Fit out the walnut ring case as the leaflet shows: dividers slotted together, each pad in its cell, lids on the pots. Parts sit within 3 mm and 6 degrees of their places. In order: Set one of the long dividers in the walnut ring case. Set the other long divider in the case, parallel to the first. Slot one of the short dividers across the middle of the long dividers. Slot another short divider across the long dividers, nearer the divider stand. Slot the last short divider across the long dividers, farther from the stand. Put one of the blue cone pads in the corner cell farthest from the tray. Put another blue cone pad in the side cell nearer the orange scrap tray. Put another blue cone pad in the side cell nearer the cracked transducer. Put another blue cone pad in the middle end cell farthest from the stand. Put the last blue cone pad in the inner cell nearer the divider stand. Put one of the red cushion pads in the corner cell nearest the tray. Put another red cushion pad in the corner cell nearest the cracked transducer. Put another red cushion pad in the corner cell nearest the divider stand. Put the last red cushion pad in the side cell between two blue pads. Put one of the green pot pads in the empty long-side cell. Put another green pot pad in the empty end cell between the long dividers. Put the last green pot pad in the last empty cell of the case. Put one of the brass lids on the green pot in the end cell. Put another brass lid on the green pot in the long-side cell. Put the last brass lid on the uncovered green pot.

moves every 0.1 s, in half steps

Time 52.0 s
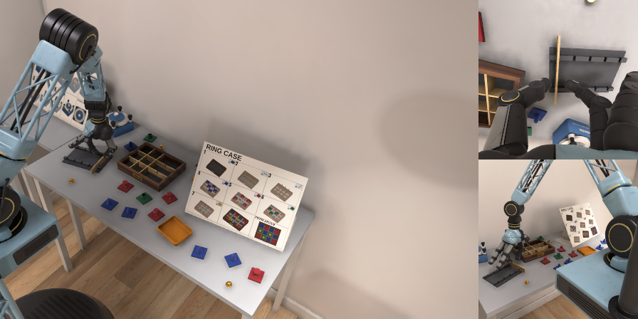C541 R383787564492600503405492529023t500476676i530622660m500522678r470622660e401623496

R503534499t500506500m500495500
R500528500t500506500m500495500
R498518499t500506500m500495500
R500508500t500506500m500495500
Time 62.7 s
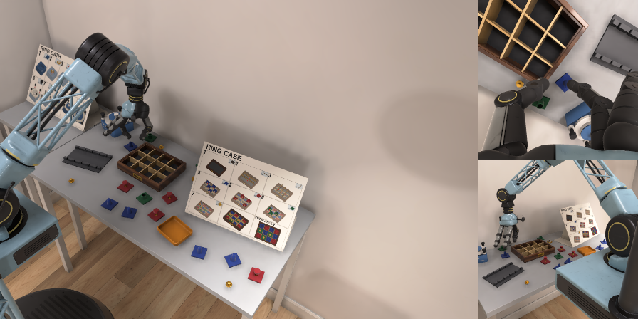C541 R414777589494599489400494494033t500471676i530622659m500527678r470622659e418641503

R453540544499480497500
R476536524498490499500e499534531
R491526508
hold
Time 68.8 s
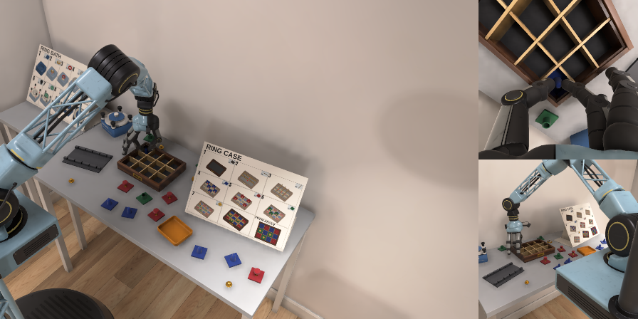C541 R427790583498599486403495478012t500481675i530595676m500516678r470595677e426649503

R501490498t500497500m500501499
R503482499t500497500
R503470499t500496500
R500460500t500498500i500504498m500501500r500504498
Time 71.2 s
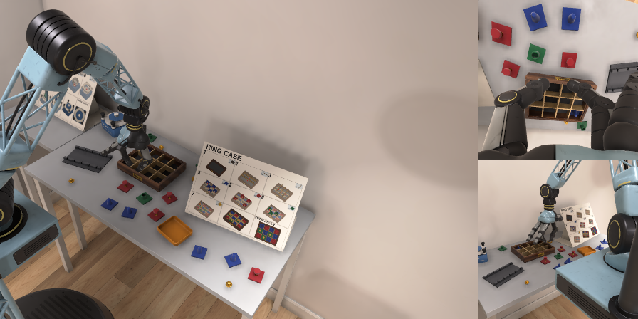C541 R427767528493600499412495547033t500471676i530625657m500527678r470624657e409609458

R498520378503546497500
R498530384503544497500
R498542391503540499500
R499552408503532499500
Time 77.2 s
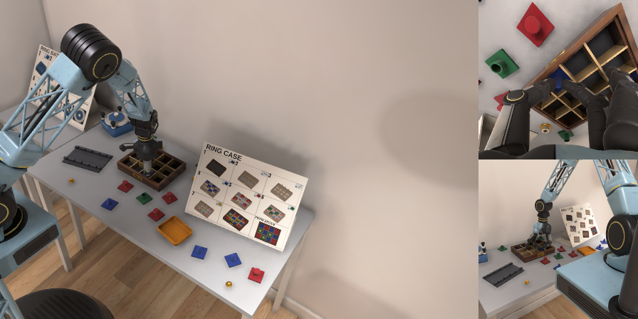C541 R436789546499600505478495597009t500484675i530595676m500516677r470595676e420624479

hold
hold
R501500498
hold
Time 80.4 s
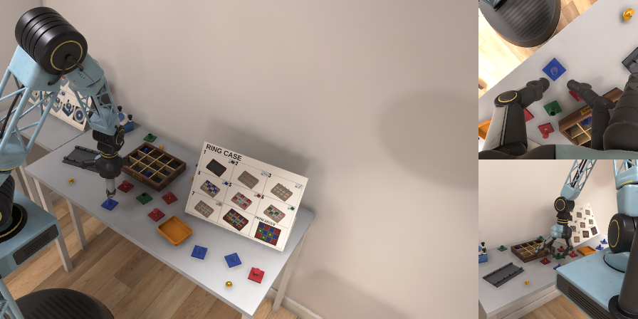C541 R405781505488599502468494595033t500471676i530625657m500527678r470623659e407607454

R486542483
R497522495
hold
hold
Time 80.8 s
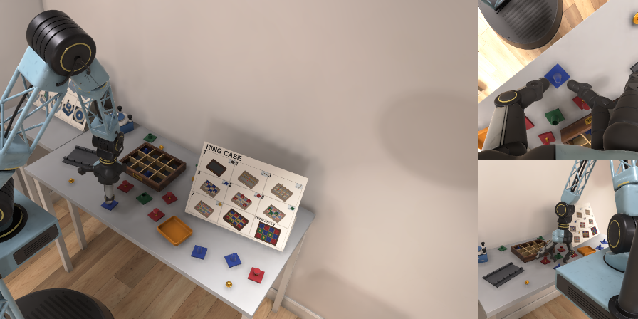C541 R404785504487599501467495594033t500471676i530625657m500527678r470623659e411610459

hold
hold
R502510501t500504500m500497500r500502498
R502520501502498501500t500505500m500496500
R501530503t500505500m500496500
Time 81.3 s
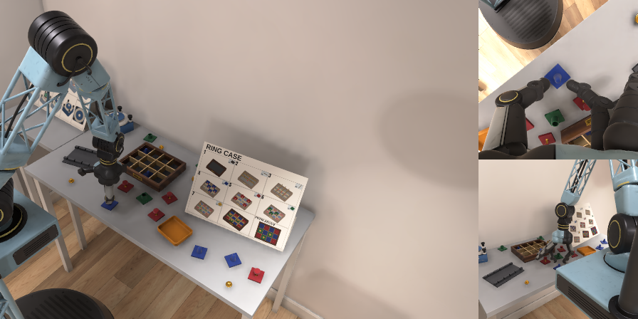C541 R405787504487599501467495594029t500473676i530625657m500525678r470622659e412611460

R500532500500498500500t500505500m500496500
R500526500t500505500m500496500
R500518500t500505500m500496500
Rt500505500m500496500
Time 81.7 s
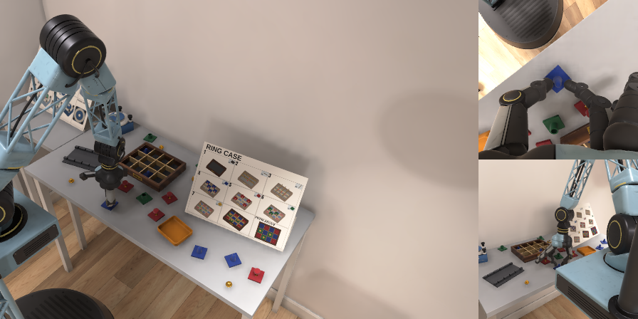C541 R405792504487599501466495594019t500479676i530625657m500521678r470622660e415614465

Rt500505500m500496500
Rt500505500m500496500
Rt500505500m500496500
Rt500501499m500498499
Rt500504498i500498502m500493497r500501499
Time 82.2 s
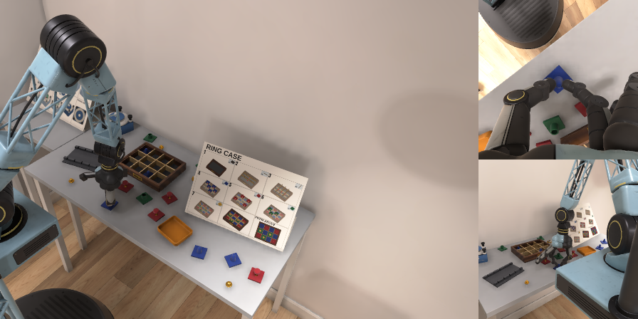C541 R405792504487599501466495594011t500483676i530625657m500518678r470622660e415614465

Rt500507497i500494505m500488495r500497502
Rt500508497i500492507m500487495r500493506
Rt500508497i500492506r500492506
R500488500t500508497i500492506r500494504
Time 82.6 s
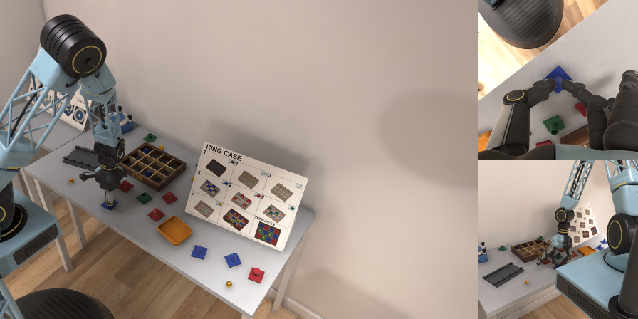C541 R405792504487599501466495594009t500484676i530616664m500516677r470613667e415614466

R501464503i500492506r500495503
R509436513i500492505r500494504
R522414530501502498500i500492505r500492505
R540412554501504496500i500493504
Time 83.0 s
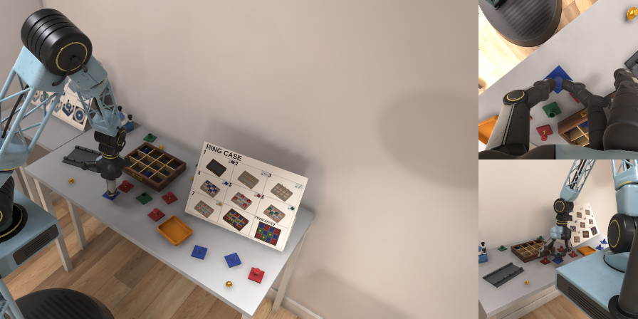C541 R408779508488599501467495594009t500484676i530606671m500516677r470605672e409608456

R552424577502506494500i500493504
R563444593502506494500
R571462602502506492500i500494503r500498501
R574474605504506493500
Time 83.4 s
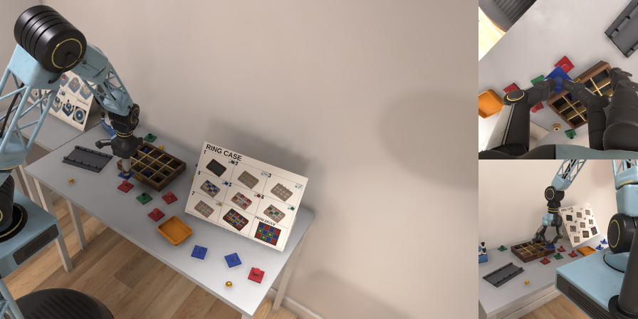C541 R421768527493600503470495595009t500484676i530599674m500516677r470602674e406607456

R574484607504506493500e533530544
R574494607503506490500i500497501r500498501e535536550
R574502607503506490500
R572510606503506490500i500497501
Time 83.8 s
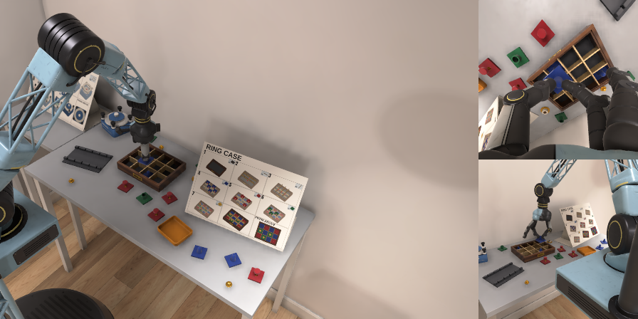C541 R436767548498600504474495597009t500484676i530596676m500516677r470600674e413614466

R572520604505506491500
R567534596504506493500
R557546580502504492500
R539550556
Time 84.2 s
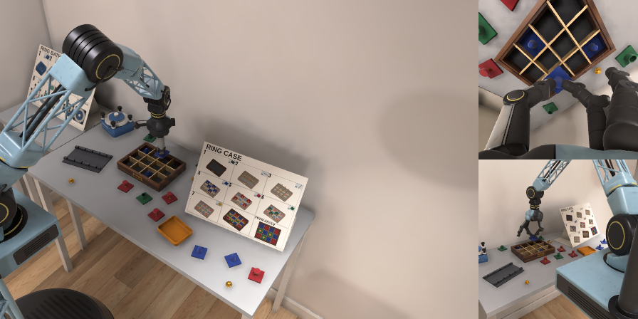C541 R448774566502600505477495597009t500484676i530595676m500516677r470600675e421625480

R520544531
R507530511
hold
hold
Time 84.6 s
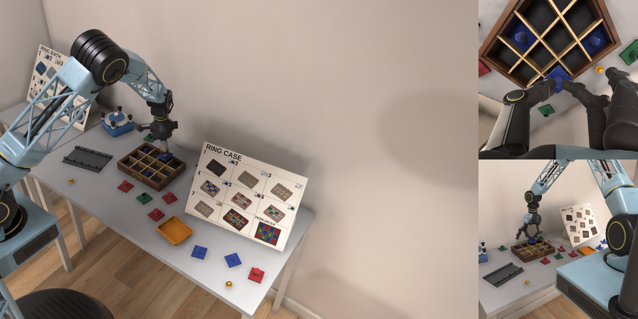C541 R450780569503600506477495597009t500484676i530595676m500516677r470600675e423630485

R501498498503500499500
R501500498
hold
R500502500
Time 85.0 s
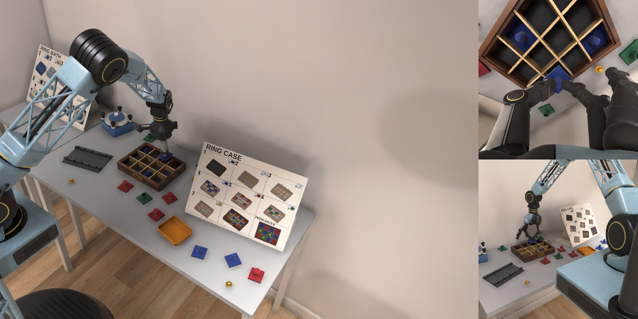C541 R450780569504600507477494597009t500484676i530595676m500516677r470600675e423630485

R500514500
R499524497497502501500
R492522498
R488510498
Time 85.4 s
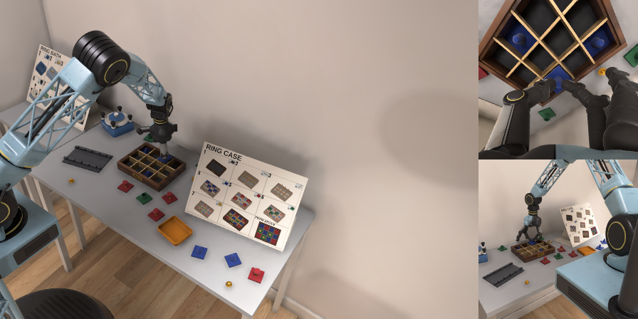C541 R449783568503600505478495597009t500484676i530595676m500516677r470600675e423632486

R490506497498500506500
R500510500498500512500
R508516500497500516500
R508518500497500518500
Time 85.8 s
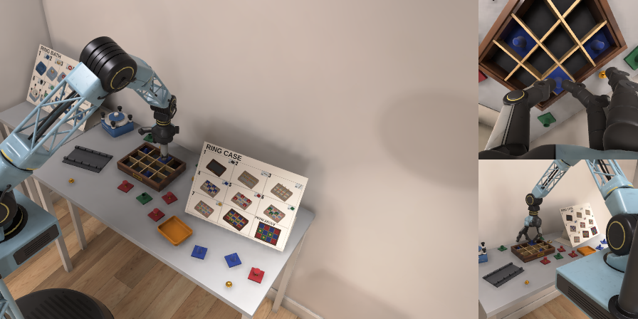C541 R449785568496600504479495598009t500484676i530595676m500516677r470600675e428635485

R508518502497500518500
R510518501497500516500
R506516502499500510500
R502510501499500504500
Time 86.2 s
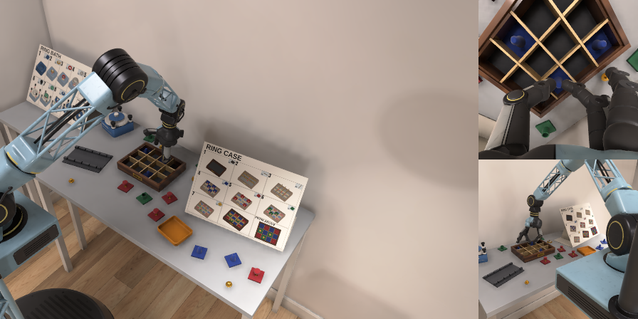C541 R450789569487599502479495598009t500484676i530595676m500516677r470600675e435642484

R500504500
hold
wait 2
R500500500t500504498m500494498
R500502500t500499500m500499500
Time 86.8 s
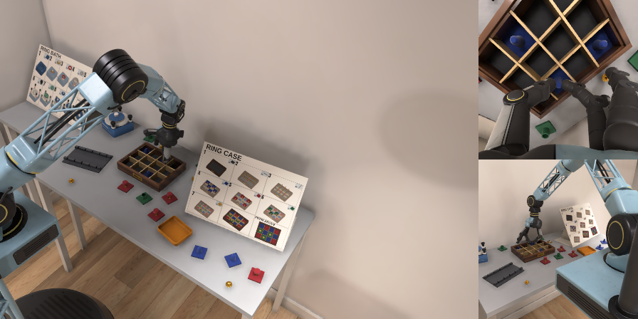C541 R450789569487599502479495598009t500484676i530595676m500516677r470600675e435643485

Rm500501500
R500500500
R500498500t500499500m500501500
R500496500t500498500
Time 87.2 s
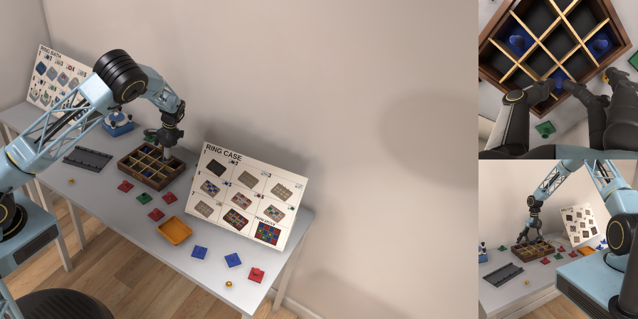C541 R451789569487599502479495598013t500483676i530595676m500518678r470600675e435643485

R500490500m500501500
R500482500
R500470500t500498500i500513493r500511493
R500462500t500498500i500517491r500515491
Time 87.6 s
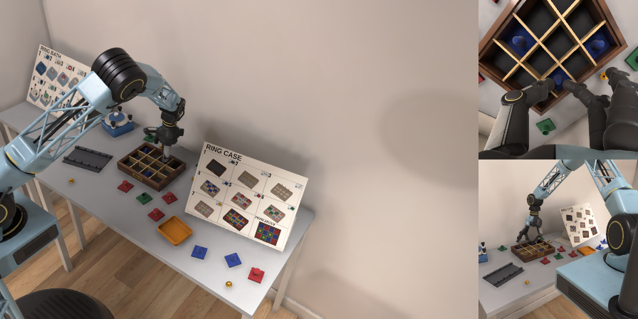C541 R451786569487599502479495598015t500481676i530597675m500519678r470602674e434641484

R500458500i500517490r500516490
R499462497i500516489r500513490e497484482
R500476500i500514490r500507494e500492487
R500490500i500510492r500508493e502498494
